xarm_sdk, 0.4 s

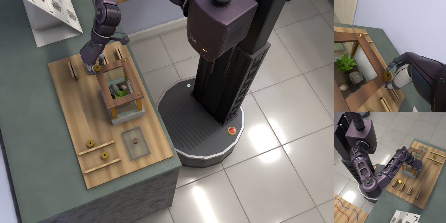R 460 -148 1039, 0 0 -100, 99 10 0, 17, tips 6 18 105, 19 57 106, 6 38 58, -8 33 53, -18 34 48. Base. Camera 697 476 2066, -28 -31 -91, -77 64 2
arm.set_servo_cartesian([459.6, -148.1, 1038.5, -179.9, 0.0, 95.9])
arm.set_gripper_position(177)
arm.move_thumb(5.8, 17.9, 105.2)
arm.move_index(18.6, 56.7, 105.9)
arm.move_middle(5.7, 37.8, 58.1)
arm.move_ring(-7.9, 33.5, 53.2)
arm.move_little(-18.0, 33.6, 48.2)
base.move(0.0, 0.0, 0.0)

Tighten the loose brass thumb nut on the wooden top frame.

arm.set_servo_cartesian([459.6, -148.3, 1038.5, -179.9, 0.0, 95.9])
arm.set_gripper_position(0)
arm.move_thumb(4.1, 32.6, 104.2)
arm.move_index(21.8, 41.6, 103.4)
arm.move_middle(5.7, 37.7, 57.8)
arm.move_ring(-7.9, 33.5, 52.9)
arm.move_little(-17.7, 33.6, 47.8)
base.move(-0.3, -0.1, 0.0)
